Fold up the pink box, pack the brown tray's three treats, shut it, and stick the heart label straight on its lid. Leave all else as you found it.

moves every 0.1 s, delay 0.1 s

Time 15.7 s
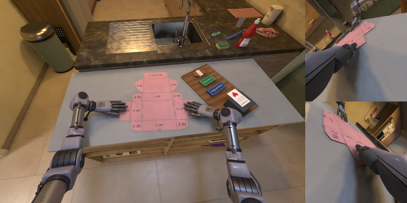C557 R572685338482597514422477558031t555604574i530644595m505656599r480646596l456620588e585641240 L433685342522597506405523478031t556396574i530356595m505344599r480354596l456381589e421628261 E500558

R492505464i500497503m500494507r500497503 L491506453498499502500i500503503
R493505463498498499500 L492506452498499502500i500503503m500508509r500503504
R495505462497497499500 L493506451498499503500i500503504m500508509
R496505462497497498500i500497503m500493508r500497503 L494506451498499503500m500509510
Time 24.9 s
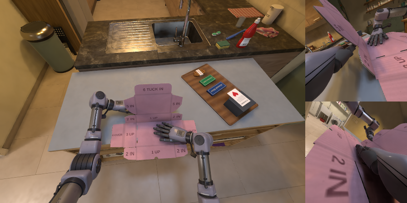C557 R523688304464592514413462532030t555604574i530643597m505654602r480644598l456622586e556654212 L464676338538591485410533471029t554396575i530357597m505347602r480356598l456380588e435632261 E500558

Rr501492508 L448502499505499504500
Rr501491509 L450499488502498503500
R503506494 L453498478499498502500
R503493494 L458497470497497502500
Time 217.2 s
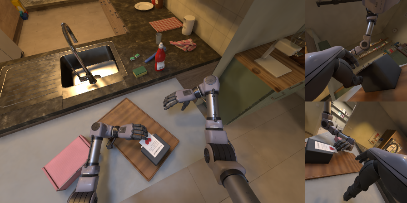C557 R531653337462591487409460492096t515488623i526606624m505606626r484606622l461598605e563625270 L488667298588547491453588505031t515477624i523430625m505430625r487429622l467429609e433650229 E500558

hold
hold
Lt500498500i500504500m500503500r500504500l501503500
Lt500497500i500505500m500505500r501506500l501505500
Lt500497500i500505500r501506500l501505500
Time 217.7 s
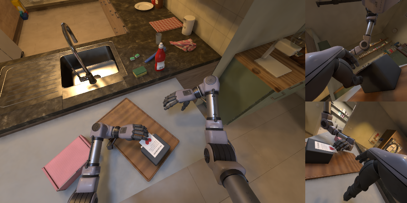C557 R531653337462591487409460492096t515488623i526606624m505606626r484606622l461598605e563625270 L488667297588547490453588505030t515476624i522431625m505431625r487430622l467430609e434650228 E500558

Lt500496500i500505500m500505500r501506500l501505500
Li500505500m500505500r501506500l501505500
Lt500496500i499505500m500505500r501506500l501505500
Lt500496500i499505500m500505500r501506499l501505500
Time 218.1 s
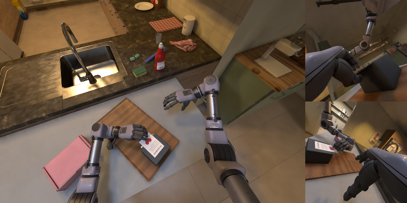C557 R531653337462591487409460492096t515488623i526606624m505606626r484606622l461598605e563625270 L488667297588547490453588505019t515472624i522438625m505437625r488438622l469437609e434650228 E500558

Lt500496500i499506500m500505500r501506499l501505500
Lt500496500i499506500m500505500r501506500l501505500
Lt500496500i499506500m500505500l501505500
Lt500496500m500505500r500503500l501505500
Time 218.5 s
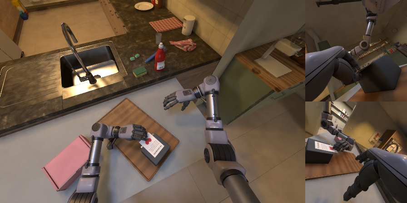C557 R531653337462591487409460492096t515488623i526606624m505606626r484606622l461598605e563625270 L488667297588547490453588505008t515467624i521445626m505444625r489446622l470443609e434650228 E500558

Lt500496500i500501499m500504500
Lt499495500m500501500
Lt500499500i500503499m500501499r500501500l500501500
Lt500495498i499506498m500503498r500504500l501504500
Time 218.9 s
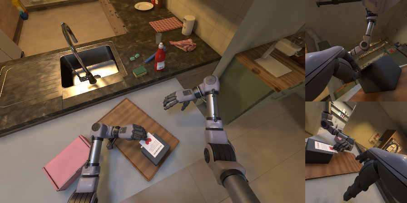C557 R531653337461591487409460492096t515488623i526606624m505606626r484606622l461598605e563625270 L488667297588547490453588505002t515464625i521446626m505447626r489449622l471448609e433650228 E500558

Lt501492497i499509498m500505498
Lt501489496i499509497m500505498
Lt501488496r500502499
Li499507497r500503499
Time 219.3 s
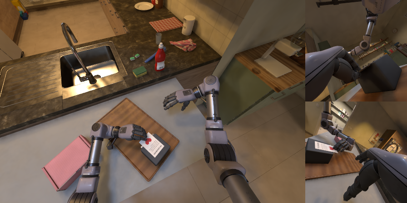C557 R531653337461591487409460492096t515488623i526606624m505606626r484606622l461598605e563625270 L488666297588547491454588505000t515463624i521448626m505448626r489451622l472452609e433650228 E500558

hold
Lt501490497
hold
Lt502491497r500503498
L500497500
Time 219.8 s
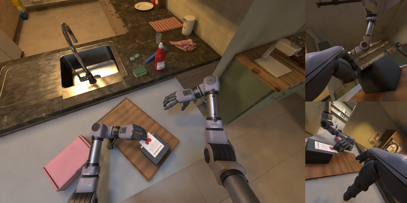C557 R531653337461591487409460492096t515488623i526606624m505606626r484606622l461598605e563625270 L488666297588547491454588505000t515461624i521449626m505448625r489451622l472452609e433650228 E500558

L501490499
L501485498
L502482498r500502499
L502480498t502491497
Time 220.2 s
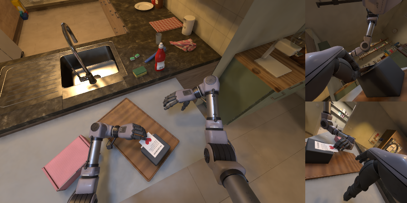C557 R531653337461591487409460492096t515488623i526606624m505606626r484606622l461598605e563625270 L489663297588547490453588505000t515461623i521450625m505449625r489453621l472452609e433650227 E500558

L503477497
L504476496
L506475495
L505474496
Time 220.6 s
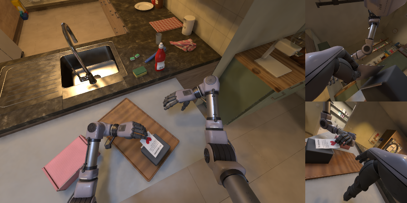C557 R531653337461591487409460492096t515488623i526606624m505606626r484606622l461598605e563625270 L490653296587547491453588505000t515461623i521450625m505449625r489454620l472452609e433651225 E500558

L502474498
L499472501
L496471504
L494472506
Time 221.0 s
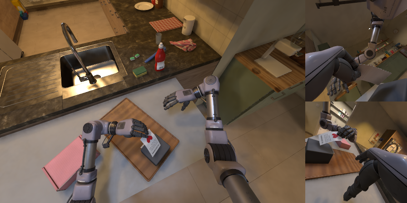C557 R531653337461591487409460492096t515488623i526606624m505606626r484606622l461598605e563625270 L491641295587547491453588505000t515461623i521450625m505449625r489454620l472452609e432651225 E500558

L493472507
L494479505
L497490502
L500498500
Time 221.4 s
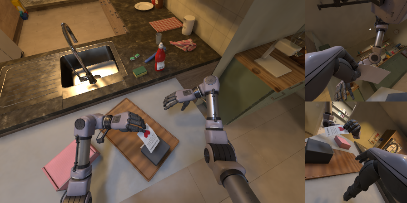C557 R531653337461591487409460492096t515488623i526606624m505606626r484606622l461598605e563625270 L488630297587548491453588505000t515461623i521450625m505449625r489454620l472452609e428649229 E500558

hold
hold
B499500503
B497501512
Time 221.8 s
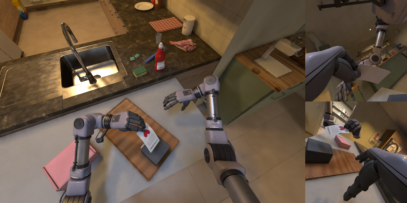C557 R531653337462591487409460492096t515488623i526606624m505606626r484606622l461598605e563625270 L488629297588547490453588505000t515461623i521450625m505449625r489454620l472452609e428649229 E500558

B494502524
B491502537
B488502549
B486502557
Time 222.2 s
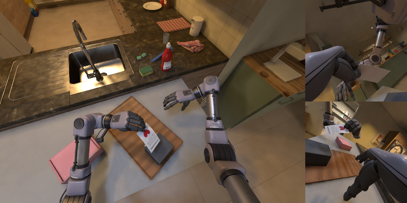C557 R531653337461591487409460492096t515488623i526606624m505606626r484606622l461598605e563625270 L488629297588547490453588505000t515461623i521450625m505449625r489454620l472452609e427649229 E500558

B485503564
B483503570
B482503573
B482503576
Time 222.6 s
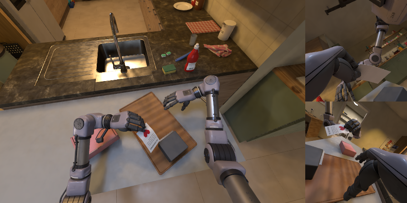C557 R531653337462591487409460492096t515488623i526606624m505606626r484606622l461598605e563624270 L488629297588547491453588505000t515461623i521450625m505449625r489454620l472452609e428649229 E500558

B482503575
B483503571
B485503565
B487503557
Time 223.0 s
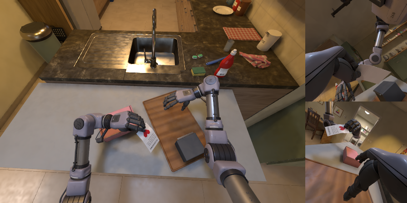C557 R531653337462591487409460492096t515488623i526606624m505606626r484606622l461598605e563624270 L488629297588547491453588505000t515461623i521450625m505449625r489454620l472452609e427649229 E500558

B489502546
B491502537
B494501524
B497501512
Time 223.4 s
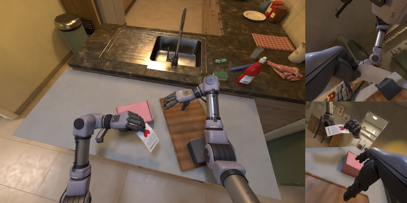C557 R531653337462591487409460492096t515488623i526606624m505606626r484606622l461598605e562624270 L488629297588547491453588505000t515461623i521450625m505449625r489454620l472452609e427649228 E500558

hold
hold
hold
hold
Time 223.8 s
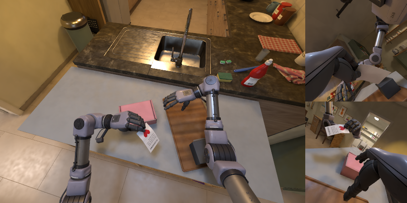C557 R531653337462591487409460492096t515488623i526606624m505606626r484606622l461598605e563625270 L488629297588547491453588505000t515461623i521450625m505449625r489454620l472452609e428649229 E500558

R496501502 L495504510502493500500
R493501504 L490508520504487500500
R491501505 L487510524505484501500
R492501506 L488510524506484501500
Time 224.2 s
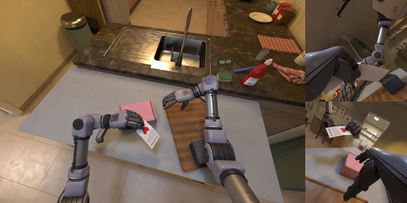C557 R530653338461591487409460492096t515488623i526606624m505606626r484606622l461598605e562624270 L486631302588547500453588503000t515461623i521450625m505449625r489454620l472452609e425649228 E500558

R493501506 L488510523506484500500
R492502505 L488510524505483500500
R491502505 L489510523505484500500
R492501505 L489511523505484500500
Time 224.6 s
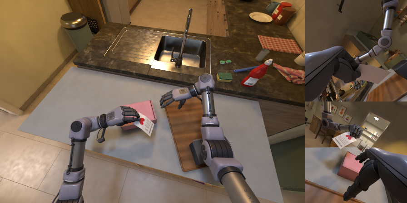C557 R526654341461591487409460492096t515488623i526606624m505606626r484606622l461598605e559621273 L481635314585547525452588499000t515461623i521450625m505449625r489454620l472452609e421648225 E500558

R492501505 L489510524505483501500
R492502505 L490509523505484501500
R492502505 L490510523505484500500
R492501506 L490511524506484500500
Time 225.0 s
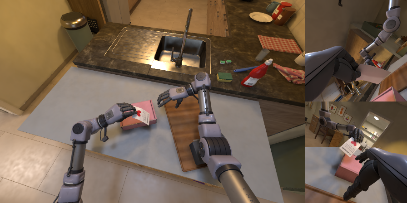C557 R523655342461591487409460492096t515488623i526606624m505606626r484606622l461598605e557619275 L476639323577545546452588494000t515461623i521450625m505449625r489454620l472452609e421649223 E500558

R492501505 L490511524506484500500
R493501505 L491509522505485500500
R496501503 L494505513503491501500
hold
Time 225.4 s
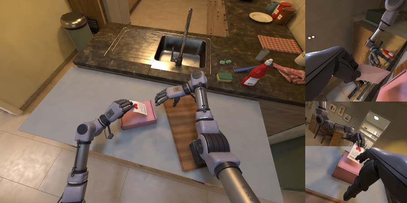C557 R519655345461591487409460492096t515488623i526606624m505606626r484606622l461598605e555615277 L471644336562540568454588490000t515461623i521450625m505449625r489454620l472452609e424650223 E500558

L500500501500499500500
hold
hold
hold
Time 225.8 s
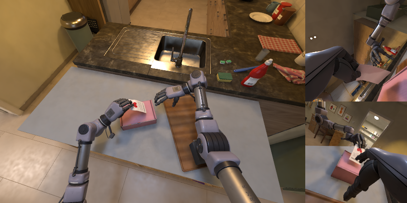C557 R519655345462591487409460492096t515488623i526606624m505606626r484606622l461598605e554615277 L470644337559539570454588489000t515461623i521450625m505449625r489454620l472452609e425650223 E500558

hold
R501500500
Lt501492497i500505498m500504498r500499500
L500499500
hold
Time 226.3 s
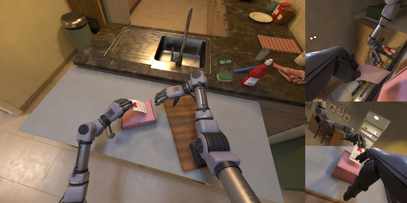C557 R519655345462591487409460492096t515488623i526606624m505606626r484606622l461598605e555615277 L470644337559539570454588489000t515461623i521450625m505449625r489454620l472452609e425650222 E500558

hold
R492505498 L501508500499502500500
R484510496 L501515499499503500500
R479513495 L500515499
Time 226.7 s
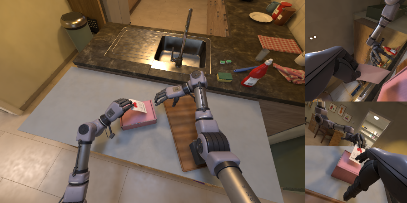C557 R519655345462591487409460492096t515488623i526606624m505606626r484606622l461598605e554615277 L470644337560539570454588489000t515461623i521450625m505449625r489453620l472452609e425650223 E500558

R480512495 L499512499
R481512495 L498511500
R481511495 L495511500
R480511495 L493512499
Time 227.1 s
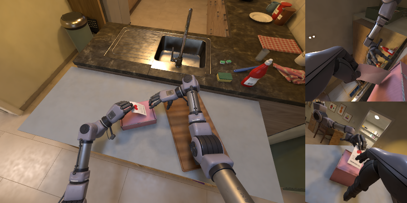C557 R509661343461591487409460492096t515488623i526606624m505606626r484606622l461598605e549618275 L470651337561540568454588490000t515461623i521450625m505449625r489453620l472452609e424650223 E500558

R479510496 L493513498
R480510495 L493514498
R481509495 L494514498
R483511496 L494514499
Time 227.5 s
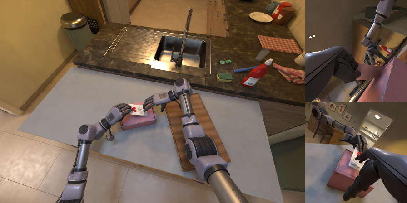C557 R501665341462591487409460492096t515488623i526606624m505606626r484606622l461598605e543619274 L467656336561540568454588490000t515461623i521450625m505449625r489453620l472452609e422649223 E500558

R488513498 L495512499
R493513499 L497508500
R497512500 L499503500
R499512500
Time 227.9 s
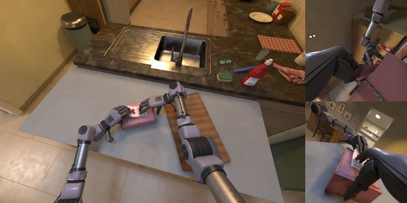C557 R495671339462591487409460492096t515488623i526606624m505606626r484606622l461598605e540618274 L465662336561540568454588490000t515461623i521450625m505449625r489453620l472452609e421649224 E500558

R500512500
R500514500 Lt501490497i500503499r500499501
R499516499
R499514497m500492503
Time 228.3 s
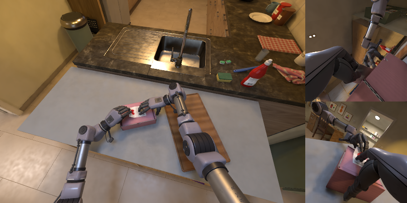C557 R494675340459590488410458491096t515488623i526606624m505612623r484609621l461598605e541613277 L465662336561540568454588490000t515462624i521451625m505448625r489452621l472452609e421649224 E500558

Rm500489503r500495502 Li500502500r500501499
Ri500496502m500487504r501494502
Rm500486504r501493502
Rm500484504r501492502 Lt502492498i500502499m500504498
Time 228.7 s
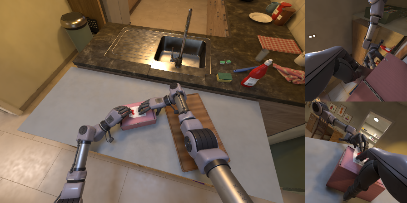C557 R494675340457590488411456491096t515488623i526608623m505614623r483610620l461598605e542610279 L465662336561540568454588490000t514462624i521450625m505448626r489452621l472452609e421649224 E500558

Ri500495502m500483504 L499498499t501498499i500501500m500501499
Rm500482504r501492503 L499497499t500501500i500499500m500499500r500499500
Rm500481505 L499497499i500499500l500499500
Rm500480505r501492503 L499497498t499500499i500498500m500499500r500498500l500498500
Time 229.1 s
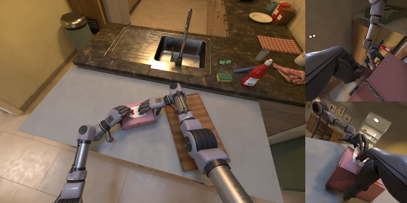C557 R494675340457589488411456491096t515488623i526607624m505613623r484609621l461599605e542611279 L465661336561540568454588490000t515464624i521451625m505447626r489452620l472452609e421649224 E500558

Ri500496501m500479504r501492502 L498497498t499499499i500498500m500498500r500498500
Rm500478504r501492502 L496497498t499500499i500496500m500497500r500497500l499496500
Rm500477503r501492502 L493495497t500503499i501491500m500492500r499491501l498492500
Rm500477503 L490494497t499507499i501486501m500489500r499486501l497488501
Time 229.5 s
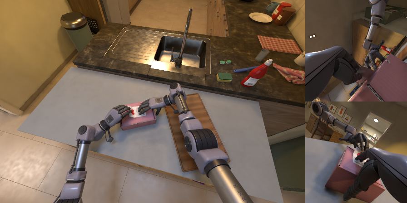C557 R494675340456589488411455490096t515488623i526605624m505612624r484607622l461599605e542611279 L465660336561540568454588490007t515468625i521448625m505445626r489450620l471449609e421649223 E500558

Rm500476503 L488494496t499509499i501486501m500488500r499490500l497487500
Rm500475503 L486493495t498511499i501487500m500489500r499490500l497486500
Rm500475503r501492502 L485493494t497513498i501489500m500490500r499489500l498490500
Rm500474503r501491502 L484492494498501501500t496514498i501489500m500490500r499488501l497487500
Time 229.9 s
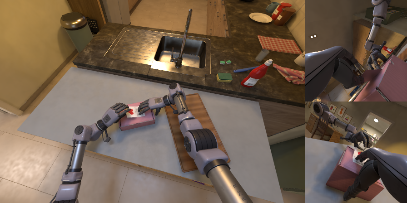C557 R493675340457589488411455490096t515488623i526606624m505611624r484608621l461599605e542611278 L461658335562539568455589490035t518482625i522432626m505431626r488436621l468434610e417648222 E500558

Rm500472503r501490502 L481488494495502504500t494515497i501489500m500489500r499487501l497487500
Rm500471503 L480483494492503507500t493515497i501489500m500489500r499487500l498488500
R504512497498502494500i499495501m500470502r501489502 L480482494490505509500t492516497i501490500m500489500r499487500l498490499
Ri499494502m500469502 L486484496489506509500t499506501i501490500m500490500r499488500l498492498
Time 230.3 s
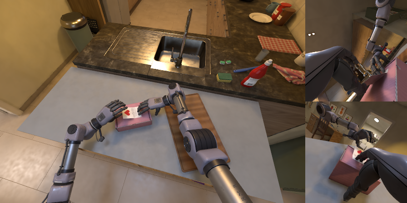C557 R493675340457589488411456490096t515488623i526606624m505611625r484607621l461599605e542611279 L455653334562546564451586486067t515500622i524417626m505417626r486419622l464417610e410645222 E500558

Ri499494502m500470502 L494490498489505509500t502502503i501490500m500490500r499489500l498491497
Ri499493502r501492502 L497495498489505509500t503501503i501489500m500489500r499489500l498491497
Ri499493502m500470502 L500501498489505508500t502504500m500489500r499490500l498492496
Ri499492502m500469501 L502505499489505508500t501504499i501491499m500490500r499492500l499493497
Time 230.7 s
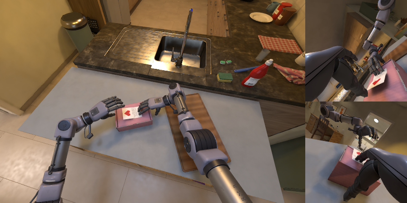C557 R493675340456589488411455490096t515488623i526604625m505609625r484605621l461599605e542611278 L451649333560561552440577478087t514508624i525405626m505405626r485405622l462406607e405642225 E500558

R507514497r501493502 L504508498489505508500r499494500
Ri499492502m500469501r501494502 L504509498489505508500m500497499
Ri499491502 L505509498489505507500
Rm500468501 L505509498489505508500
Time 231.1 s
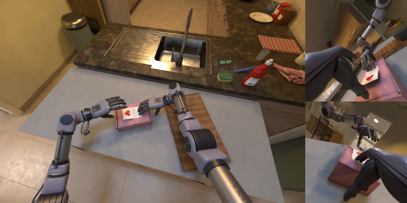C557 R493675340456589488411455490096t515488623i526603625m505608625r484605622l461599605e542611278 L451652331554577534428563471096t515512623i526395624m505394626r484394622l460398603e409642231 E500558

Rr501494502 L505510498489505508500
Ri499490502m500468501r501495502 L505510499489505508500
Rm500467501 L505509499489505508500
Ri499489502 L505508498490505507500
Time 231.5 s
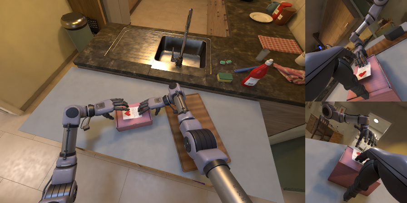C557 R492674340456589488411455490096t515488623i526602625m505608625r484605622l461599605e542611278 L452656331547586518420550467096t515512623i526394624m505393625r484394622l460398603e416642239 E500558

Rr500496501 L503506498494503504500
Rm500468500 L502503498498501502500
Ri499489503
Ri499490502m500468500 L502500499
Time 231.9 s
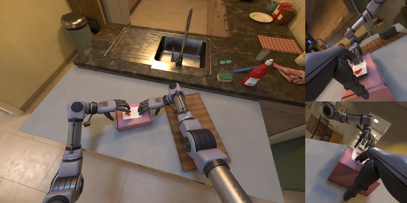C557 R492674340456589488411455490096t515488623i525601625m505607625r484605623l461600604e542611278 L453659330540591505414540467096t515512623i526394624m505393625r484394622l460398603e420641243 E500558

Ri499490502r500497500
hold
Rr500498500 L502502498
Rm500467500 L503502498
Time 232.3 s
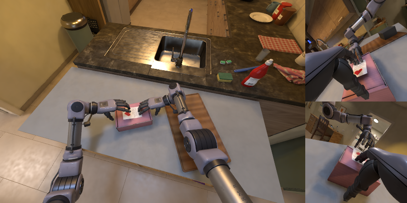C557 R492674340456589488411455490096t515488623i525601625m505607625r484605622l461600604e542611278 L453659330540591505414539467096t515512623i526394624m505393625r484394622l460398603e420641243 E500558

hold
Rr500499501
hold
L502501499
Rr500499500
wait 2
